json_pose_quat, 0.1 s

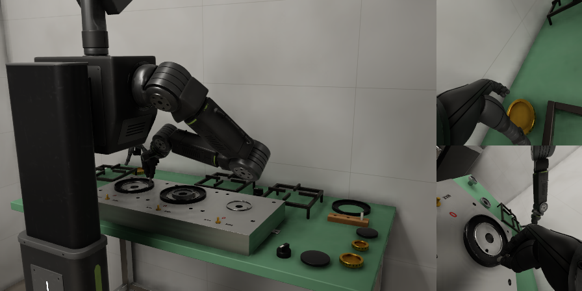R 329 65 112, 23 14 -96, 32 93 21, 0, tips 12 31 105, 20 42 105, 5 45 105, -8 35 51, -18 34 46. L 605 354 55, 0 0 -100, -87 50 1, 81, tips 13 10 103, 20 -88 104, 5 -89 105, -8 -34 55, -18 -33 50. Base. Camera -738 -784 521, 86 47 -22, 48 -88 -1
{"right": {"position": [0.329, 0.065, 0.112], "rotation": [0.101, 0.171, 0.976, 0.088], "gripper": 0.000, "thumb": [0.012, 0.031, 0.105], "index": [0.020, 0.042, 0.105], "middle": [0.005, 0.045, 0.105], "ring": [-0.008, 0.035, 0.051], "little": [-0.018, 0.034, 0.046]}, "left": {"position": [0.605, 0.354, 0.055], "rotation": [0.002, 0.499, -0.867, -0.002], "gripper": 0.081, "thumb": [0.013, 0.010, 0.103], "index": [0.020, -0.088, 0.104], "middle": [0.005, -0.089, 0.105], "ring": [-0.008, -0.034, 0.055], "little": [-0.018, -0.033, 0.050]}, "base": [0.000, 0.000, 0.000]}

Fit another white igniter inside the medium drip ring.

{"right": {"position": [0.326, 0.067, 0.111], "rotation": [0.098, 0.171, 0.976, 0.088], "thumb": [0.013, 0.035, 0.103], "index": [0.019, 0.040, 0.105], "middle": [0.006, 0.043, 0.104]}}
